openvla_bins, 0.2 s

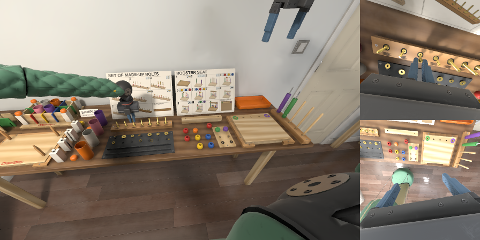R 332 -280 459, 0 75 66, 92 -26 30, 110. L -290 0 838, 0 75 66, 99 -7 8, 11. Base. Camera 618, 0 -75 -66

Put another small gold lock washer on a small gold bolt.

128 128 128 128 128 128 255 128 138 137 128 128 128 13 128 128 128
